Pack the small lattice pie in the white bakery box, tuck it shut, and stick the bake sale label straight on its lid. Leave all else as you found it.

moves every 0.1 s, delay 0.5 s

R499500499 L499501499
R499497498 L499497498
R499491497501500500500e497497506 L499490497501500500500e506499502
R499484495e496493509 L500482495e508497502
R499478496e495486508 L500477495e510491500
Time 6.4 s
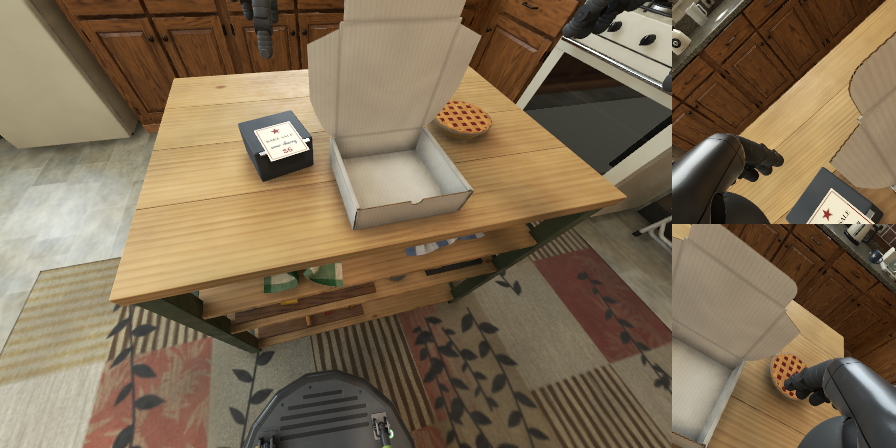C556 R570520315500600500487500599096t515488623i521606624m504606625r487607622l472604602e626521259 L481528342500600500513500401096t515512623i521394624m504394625r487393622l472396602e423513279

R500475496e494482507 L499475497501500500500e512486498
R499474498e494480506 L499475498e512484497
R499476499e494479504 L499477499e511481496
R499479500e496479501 L499479500e510481495
R499480499e497479499 L499481500e510481495
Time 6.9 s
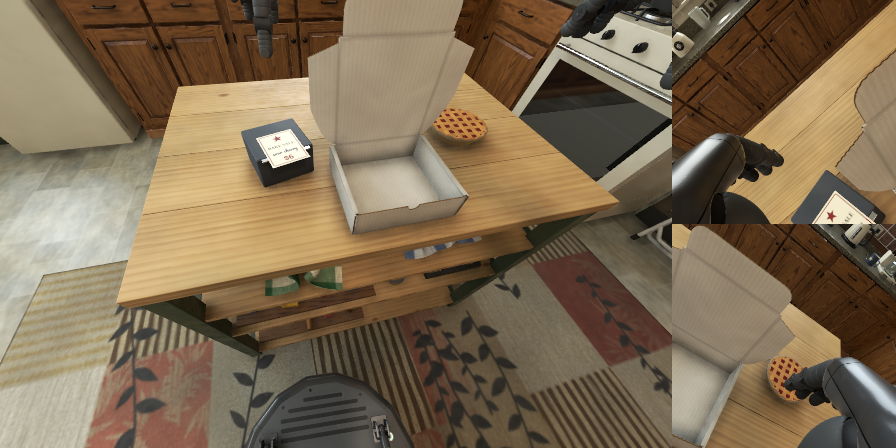C554 R569520318500600501487499599096t515488623i521606624m504606625r487607622l472604602e624526266 L480527346500600501513501401096t515512623i521394624m504394625r487393622l472396602e424520283

R499479500501500500500e496478500 L499479499e510480495
R499477499e495478501 L499478499e510479495
R499478500e495478501 L499478499e511479495
R498479500e495478501 L498480500500500500500e510480495
R498479500e494479503 L498480500e511481496
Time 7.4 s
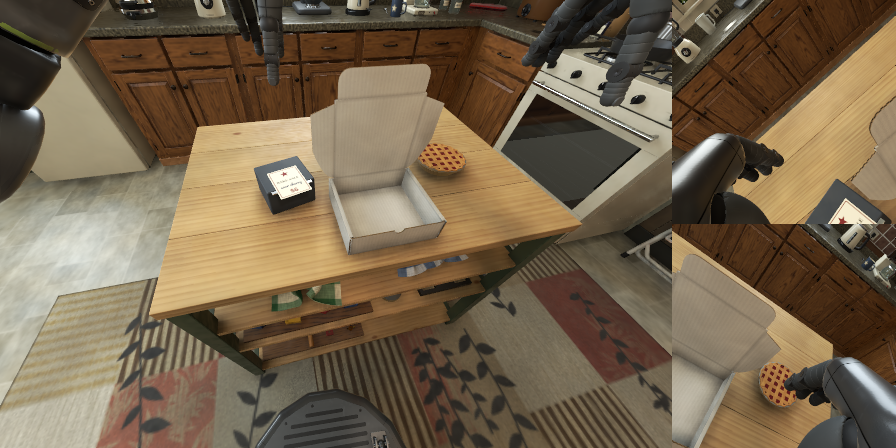C549 R568523327500600500487499599096t515488623i521606624m504606625r487607622l472604602e621530276 L479530355500600501513501401096t515512623i521394624m504394625r487393622l472396602e428526290

R499479500499500500500e493480504 L499480500e512481496
R499482501e493482504 L499483500499500500500e511483497
R499488501e495487504 L499489500e510488498
R499495500500500499500e495496506 L499496500e509496501
R498499500e495500505 L499499500e506500500
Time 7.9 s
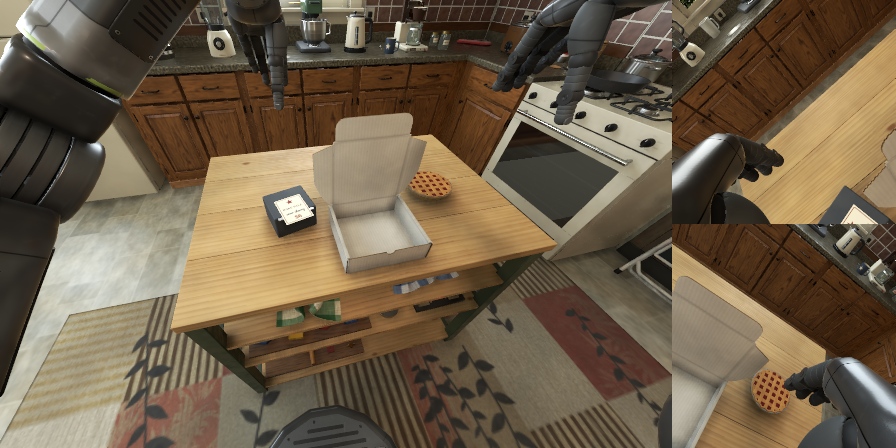C545 R566527337499600501487499599096t515488623i521606624m504606625r487607622l472604602e618537286 L477535364500600501513501401096t515512623i521394624m504394625r487393622l472396602e431534297

Le504501501
hold
hold
hold
Li500499500
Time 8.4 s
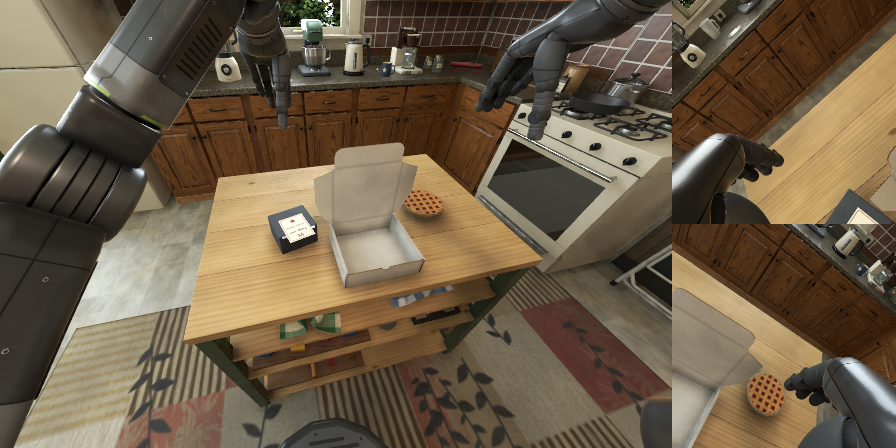C543 R566532342500600500487500599096t515488623i521606624m504606625r487607622l472604602e615541292 L477539369500600500513500401096t515512623i521394624m504394625r487393622l472396602e434538300

Lt515491503i502491496m500495500r500499500
L498501499t543462498i506477487m500480496r498490497l498498499
Lt555431481i510469480m501466487r495481491l492493495
Lt535416463i511468473m502462478r492469480l486486488
Lt510438466m502474481r492471477l485486486
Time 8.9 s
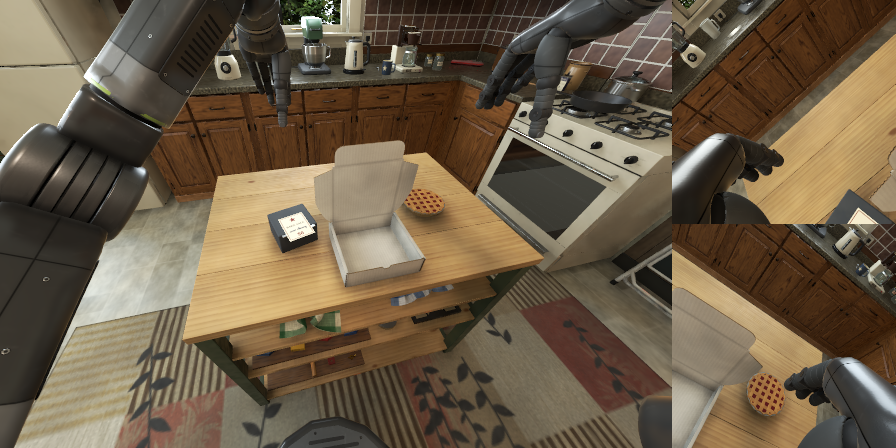C544 R566530341500600500487500599096t515488623i521606624m504606625r487607622l472604602e614541292 L477538368500600500513500401096t515512623i521394624m504394625r487393622l472396602e434538300

Lt495467479m501487488l487488485
Lt494489494i501497496m500494493r498492491
hold
Rt501500500i500501500 Lt499499500l498497495
Rt515509503i502509496m500504500r500501500
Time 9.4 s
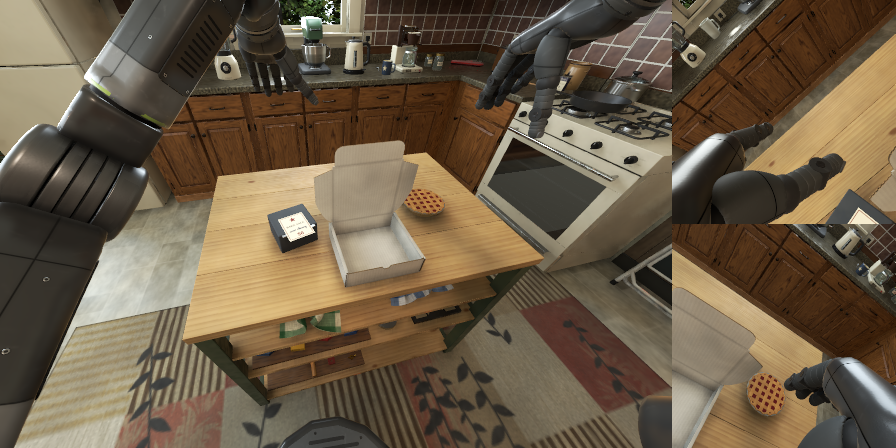C544 R566530341500600500487500599096t515488623i521606624m504606625r487607622l472604602e614541292 L476538368500600500513500401052t573419590i534356596m506347603r478357599l456382590e434538300

Rt543538498i506523487m500517496r498510497l498502499
Rt554570481i510531480m501537485r495522489l492509494
Rt536583463i511532473m502539479r492529483l485515487
Rt511562465m502529478r492528478l485513486
Rt498529481m501514486r495517484l488510486
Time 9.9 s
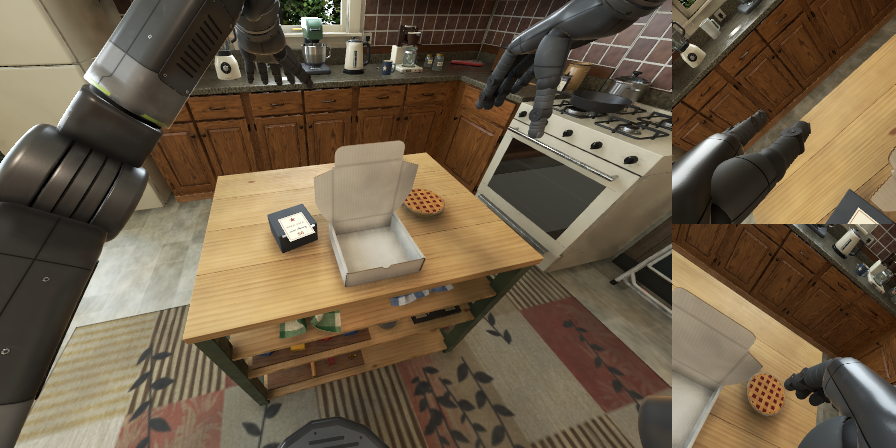C544 R566530341500600500487500599096t519490624i522607624m504607625r487607622l472604602e614541292 L476538368500600500513500401049t569412587i534354594m506343598r477352593l451379585e434538300

Rt495512492i501503496r498509490l493506491
Rt496504498
B500499500
B501495501
B502487503
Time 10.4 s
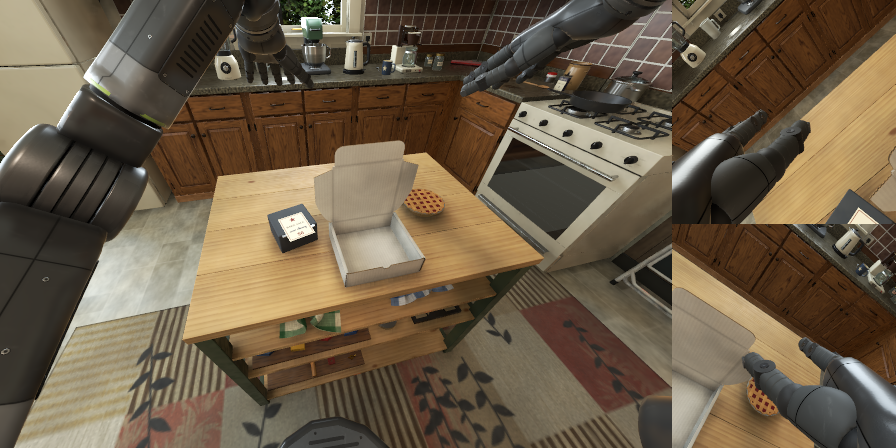C544 R566530341500600500487500599052t573583588i534645595m506656600r478645598l455619589e614541292 L476538368500600500513500401049t569412587i534354594m506343598r477352593l451379585e434538300

B503477505
B504468507
B506461508
B507455510
B508450511
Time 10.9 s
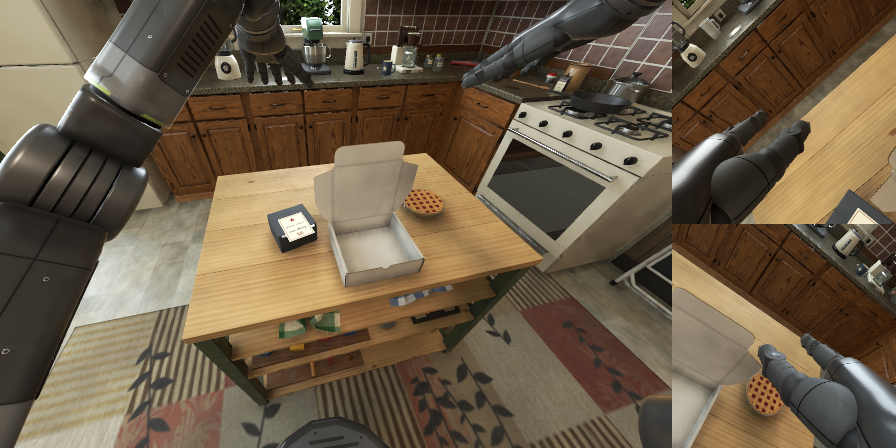C544 R566530342500600500487500599049t569587586i534646593m506657598r477647595l451624582e616541292 L477538369500600500513500401049t569412587i534354594m506343598r477352593l451379585e436538300

B508446512
B508444512
B508443512
R500500498 B508445512
B508447512
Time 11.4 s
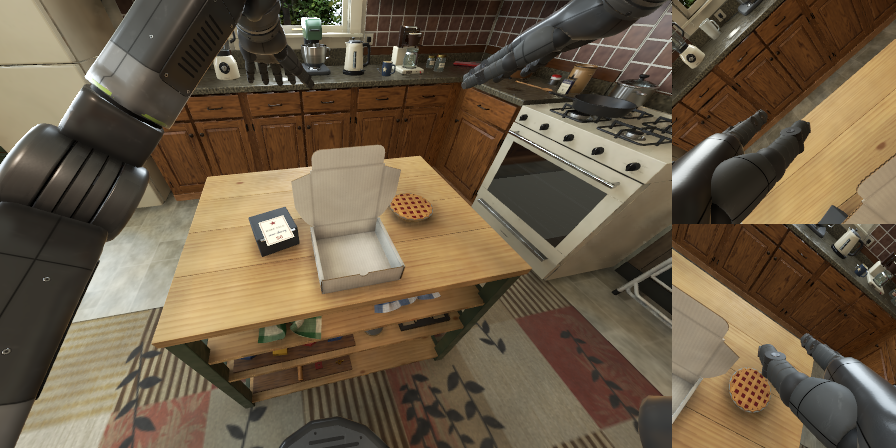C544 R566530342500600500487500599049t569587586i534646593m506657598r477647595l451624582e615541292 L477538369500600500513500401049t569412587i534354594m506343598r477352593l451379585e435538300

B507450511
B507455509
B506462508
B504470507
B503478505
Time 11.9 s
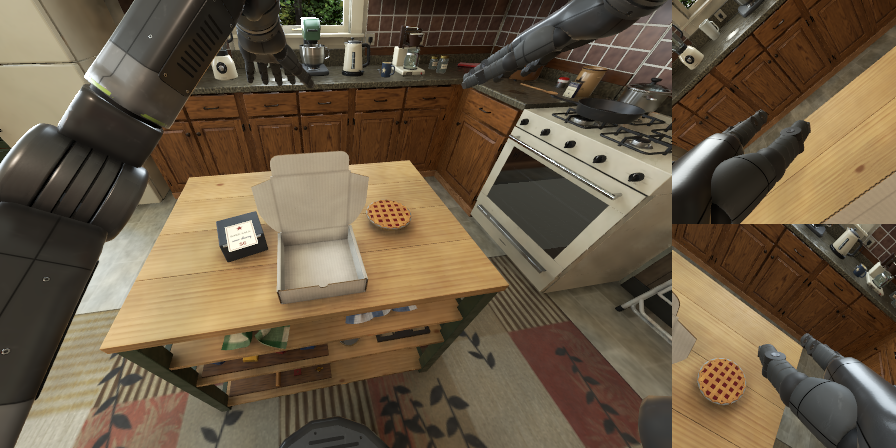C544 R566530341500600500487500599049t569587586i534646593m506657598r477647595l451624582e614541292 L476538368500600500513500401049t569412587i534354594m506343598r477352593l451379585e433538300

B502487503
hold
hold
hold
hold
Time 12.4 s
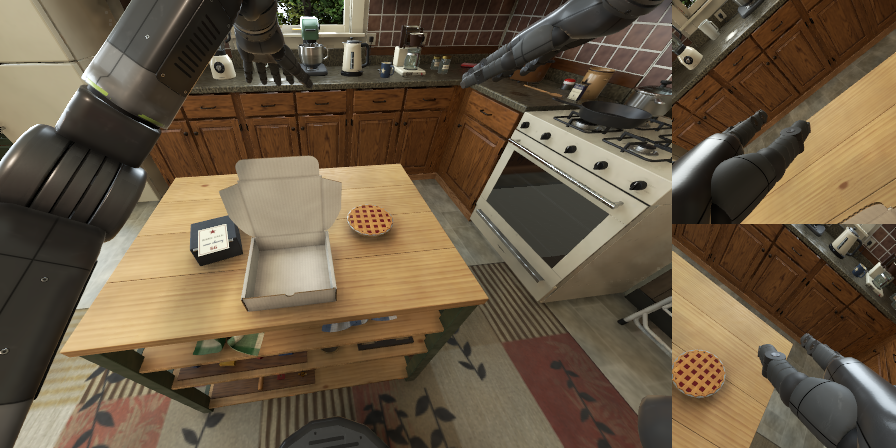C544 R565530341500600500487500599049t569587586i534646593m506657598r477647595l451624582e613540291 L476538368500600500513500401049t569412587i534354594m506343598r477352593l451379585e432538299

hold
hold
hold
hold
R496504500 L497502495499498498500
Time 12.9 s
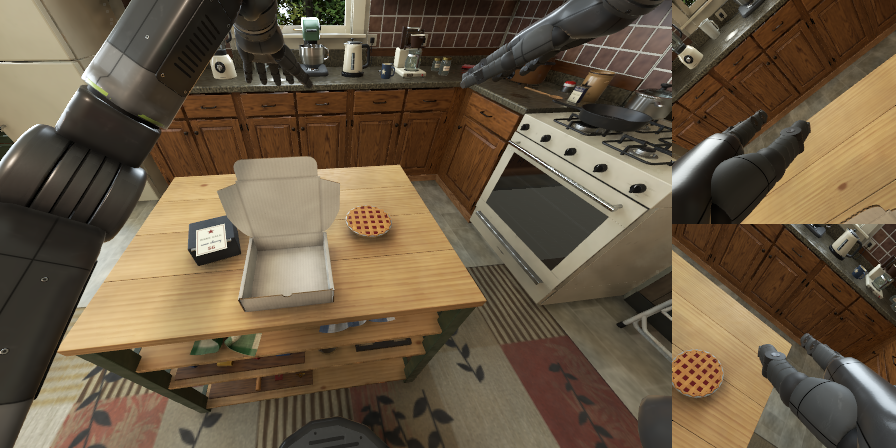C544 R566530341500600500487500599049t569587586i534646593m506657598r477647595l451624582e615541292 L476538368500600500513500401049t569412587i534354594m506343598r477352593l451379585e434538300

R495510503500499500500e502499497 L497504492498494496500e497496499
R493519508500497500500t500501500i500499501m500499501r500500499e506500494 L495508486495489492500e489496498
R490525511500496500500t498502500i500499502m500498502r500499501l500499501e505503496 L493511481493485488500e481496496
R487530513500496500500t496503499i500498503m500497504r500498502l500498502e501510502 L491513478492483486500e478500495
R486532515500496500500i500497503m500495506l500498502e499512503 L491513477492482486500e478499495
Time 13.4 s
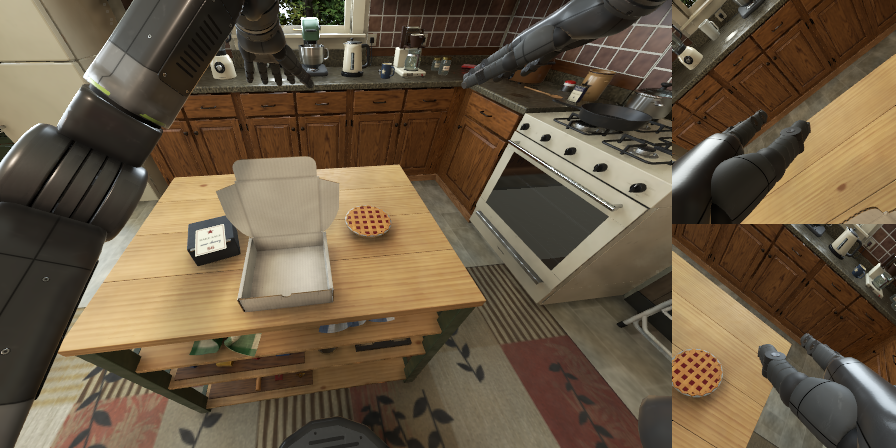C544 R565531342500600500487500599049t569587586i534646593m506657598r477647595l451624582e614541292 L476538368501600499514499401049t569412587i534354593m506343598r477352593l451379585e434538300

R486533515500496500500t496502499i499497504m500493507r500499500l501496505e499512504 L491514477491481486500e476500492
R487533515500496500500t496503499i499497503m500496504l501496505 L491515476491481485500e473500491
R487532515500496500500t504497501i499500500m500502498r500503496l500500501 L492513475491481485500e472500489
R486533515500496500500i500499500m500502498r499503496l500501499 L492513475491481485500e474499489
R486533515500496500500m500501499 L492513475491482485500e472497486
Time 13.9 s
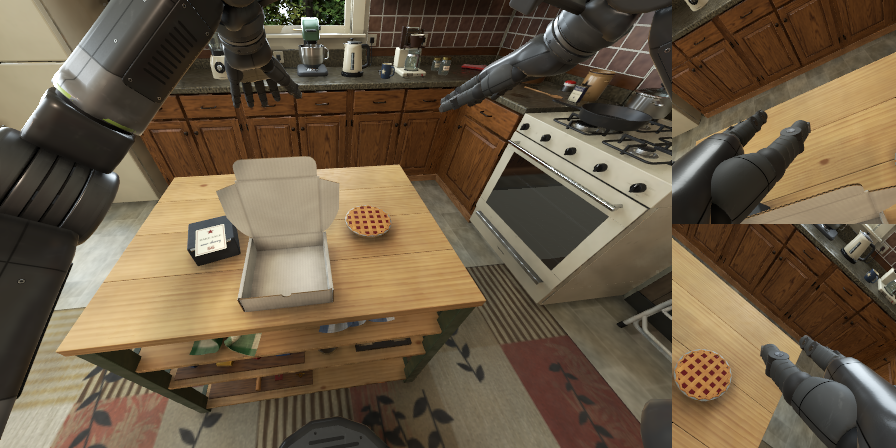C544 R560544348500600499480501598043t565590585i534643597m506654602r478642601l451622584e616545291 L474543359522597491537484409049t569412587i534354593m506343598r477352593l451379585e424539298

R486533515500495500500i500499502m500499501l500499501 L492515476491482486500e470498483
R486535516500495499500i500498503m500499501r500505493l500501499 L491517476491482486500e470500482
R485536517500495500500t500501500i500496504m500498503r500504495l500499500 L492517478492483487500e473504483
R484538518500495500500t498502500i499494505m500495505r500501498l501498502 L493518478492484487500e476510485
R484539518500495500500t496503499i499495504m500494506r500499500l501497503 L494519479492485488500
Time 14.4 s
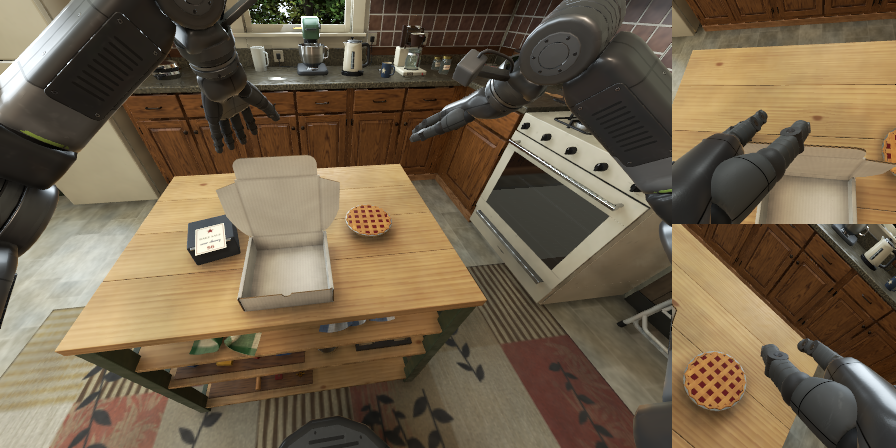C544 R553562357501600498472502596043t568588586i533640599m506651604r478640603l452620587e615552293 L472551345553584490559455433049t569412587i534354593m506343598r477352593l451379585e409539291

R484541519499495500500t498501499i499492507m500493506r500498501l502494506 L494520480493486488500
R483542520500495500500t498501499i499492507m500493506 L494520481494486489500
R482544521500494500500t496502499i499494504m500495504l501496504 L495522481494487490500
R482545521500494500500t504497501i501505496m500502498r499505495l499500500 L496523482494488491500
R482546521500494500500r500502497l500501499 L496523483494489491500
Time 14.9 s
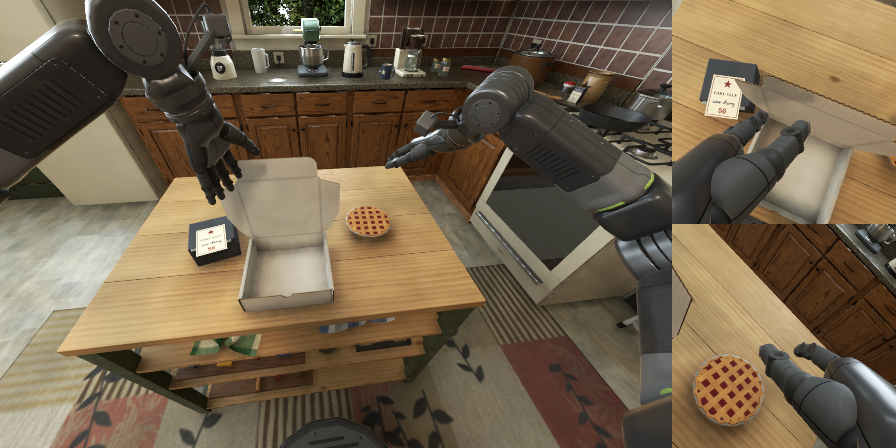C544 R546580366501600497464503593035t566590586i533635605m506646610r478639604l452618589e611559297 L469559336571570497563435457049t569412587i534354593m506343598r477352593l451379585e395544283

R482546522500494500500i501504497m500501499l500499500 L496524484494489491500
R482544521500494499500r500498501l500499501e476513512 L496523484495489491500
R483542520500495499500i500501499m499500500l500499501 L496522485495490492500
R488530515501496500500t499501500i500499500m500499501r500498502l501498502 L497516489497493494500
R493519509t497502500i499498502m500497502r501496503l501497502 L499510492498495496500
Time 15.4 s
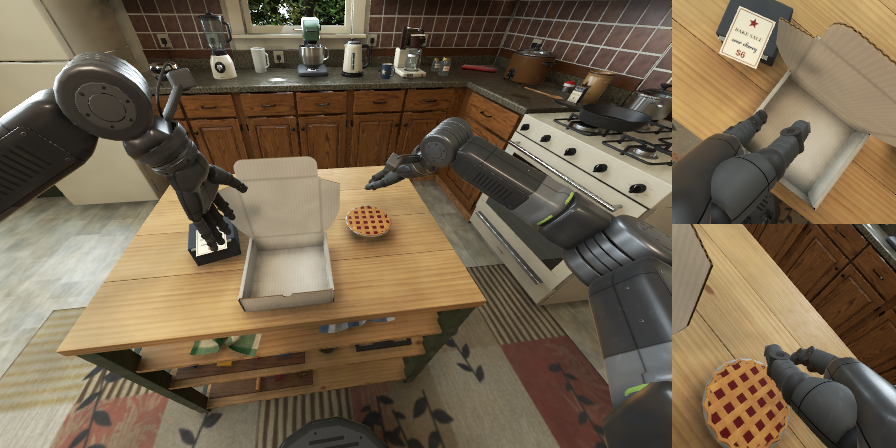C544 R536605379502600496454505588035t568588586i533633607m506643612r478638604l453613593e602569303 L468570326583555509556419481049t569412587i534354593m506343598r477352593l451379585e385554275

R497509504t495503499i499496503m500495504r501495504l501497502 L500505495
Rt501499500i500500501m500500499r500497502l499501499
Ri500501499m500502498
hold
Rm500501500
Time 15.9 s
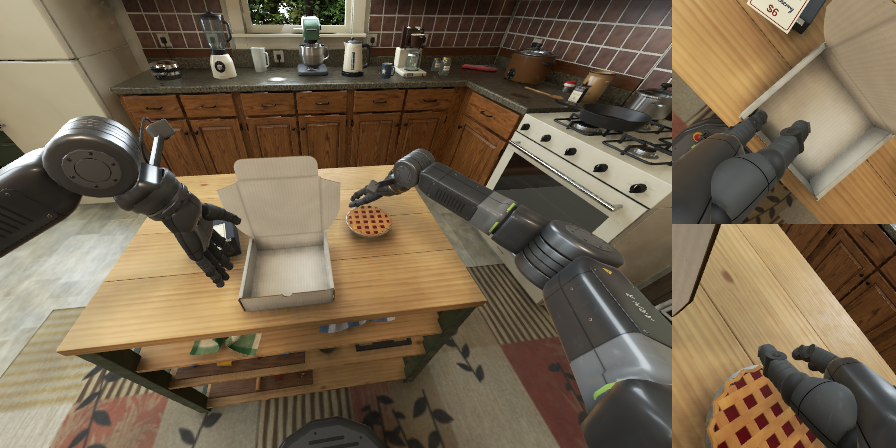C544 R530621387503600495447505585032t567589586i532632608m505640615r479634607l454610596e591576307 L467578321587546518548413494049t569412587i534354593m506343598r477352593l451379585e379560267

hold
hold
R501500498 L501501499
hold
hold
L500501498
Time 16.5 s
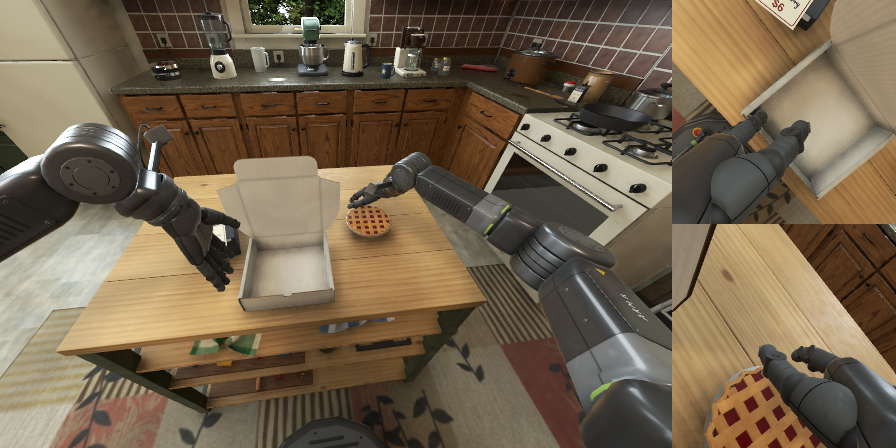C544 R530621387503600496448505585034t568588586i532632608m505641614r478632608l453611595e591576308 L466578321587547518548413494049t569412587i534354593m506343598r477352593l451379585e379560266

hold
L500501499
R499502501
R498505503
R495510507 L500501499
R493515511
R493519510500500500500
